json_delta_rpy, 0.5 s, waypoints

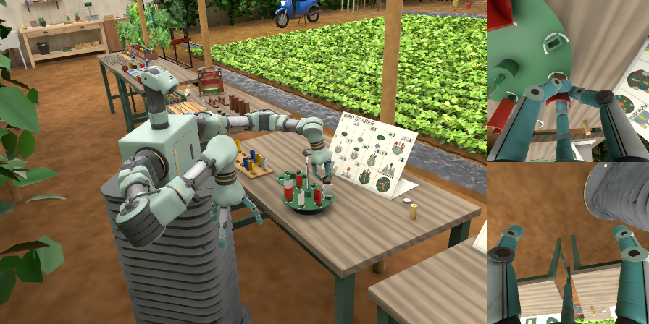R 368 -290 278, 1 0 -100, -1 100 0, 142, tips 0 -82 147, 71 41 147, -71 41 147. L 565 361 104, 25 0 -97, 5 100 1, 8, tips 0 9 144, 15 7 143, 3 -11 140. Base. Camera 744 -1220 942, -30 86 -42, 95 29 -9

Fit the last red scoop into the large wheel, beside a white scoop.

{"right": {"position": {"x": 0.1, "y": 0.0, "z": -0.1}, "rotation": {"roll": 0.0, "pitch": 0.1, "yaw": 0.0}}, "left": {"position": {"x": -2.7, "y": -0.6, "z": 10.2}, "rotation": {"roll": 0.0, "pitch": 0.1, "yaw": 0.0}, "grip": 0.05, "thumb": {"thumb_x": 0.0, "thumb_y": 2.2, "thumb_z": 0.2}, "index": {"index_x": 0.6, "index_y": -2.3, "index_z": 0.0}, "middle": {"middle_x": -2.0, "middle_y": -0.6, "middle_z": 0.8}}}
